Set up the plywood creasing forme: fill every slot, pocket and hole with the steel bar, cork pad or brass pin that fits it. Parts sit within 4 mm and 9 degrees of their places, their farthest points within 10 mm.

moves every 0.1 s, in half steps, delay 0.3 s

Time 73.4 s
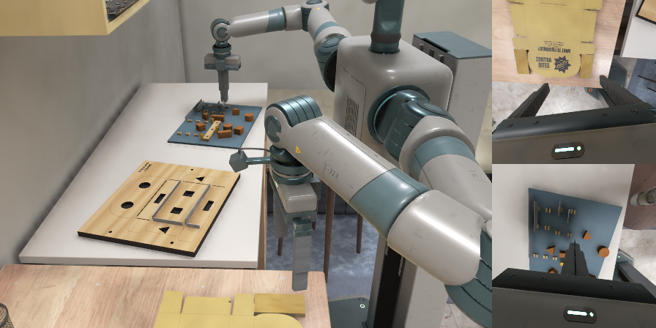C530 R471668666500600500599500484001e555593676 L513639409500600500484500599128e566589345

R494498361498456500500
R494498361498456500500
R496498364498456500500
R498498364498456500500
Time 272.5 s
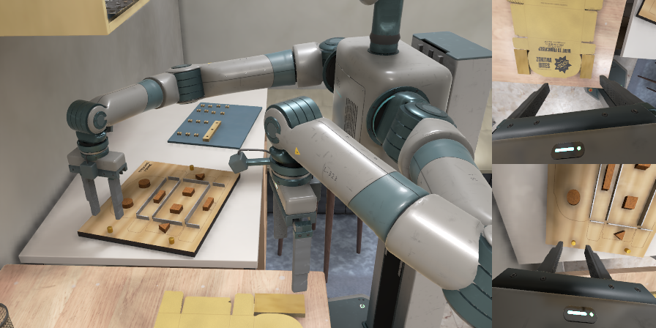C530 R406666490500600500596500472066e452608562 L513639409500600500484500599128e566590345

R582422571e503440590
R594446579e510438605
R601466584e516460609
R605482588e520478607
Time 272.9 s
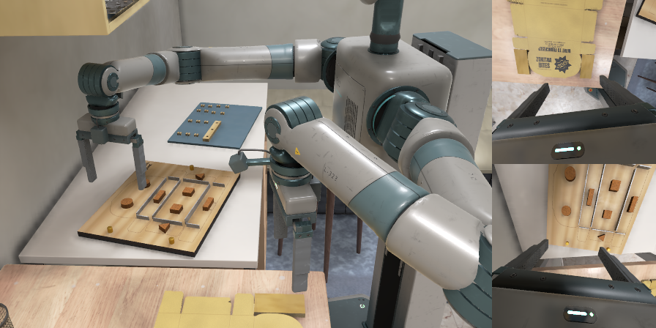C530 R417648499499600500596501472128e452597576 L513639409500600501484499599128e566590345

R607492588
R601500584
R594500575
R586500569
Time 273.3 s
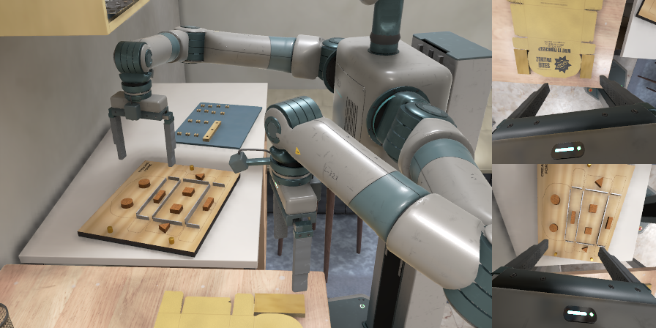C530 R435644514499600500596501472128e455591595 L513639409500600501484499599128e566590345

R577500564
R567502556
R556502545
R542500534
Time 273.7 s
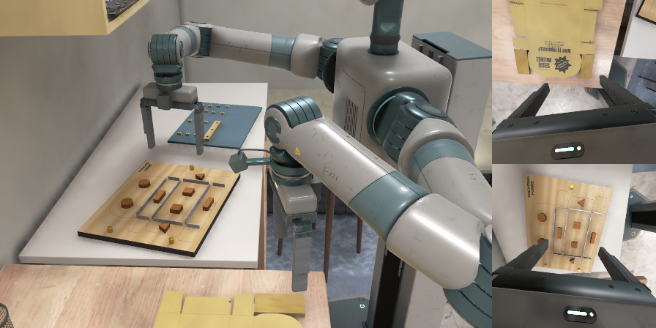C530 R450643526499600500596501472128e460592609 L513639409500600501484499599128e566590345

R533500526
R519500517
R510500509
hold
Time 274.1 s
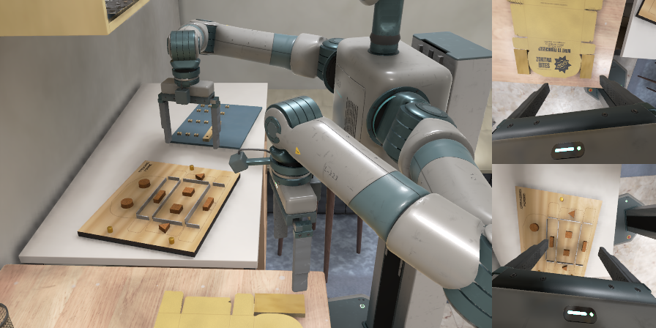C530 R458644533500600500596500472128e463593616 L513639409500600500484500599128e566590345

hold
hold
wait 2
R502500500
hold
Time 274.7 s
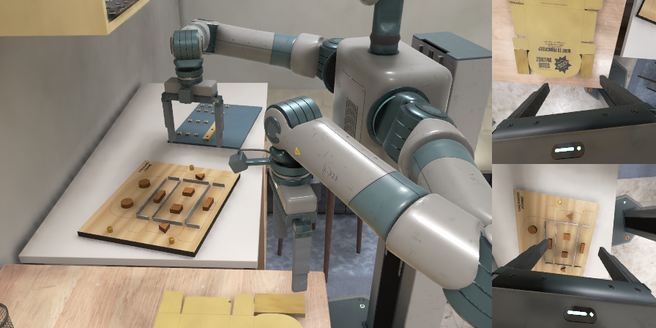C530 R459644534500600500596500472128e463593617 L513639409500600500484500599128e566590345

hold
hold
R502498502
hold
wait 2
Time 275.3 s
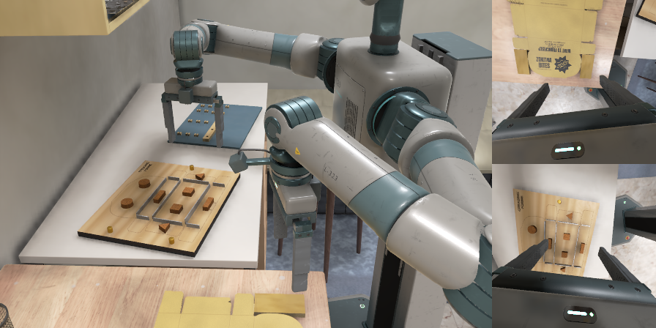C530 R459644534500600500596500472128e463593617 L513639409500600500484500599128e566590345

hold
hold
hold
hold
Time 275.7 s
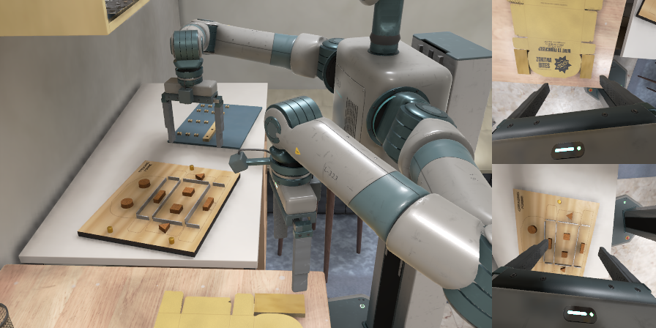C530 R459644534500600500596500472128e463593617 L513639409500600500484500599128e566590345

done
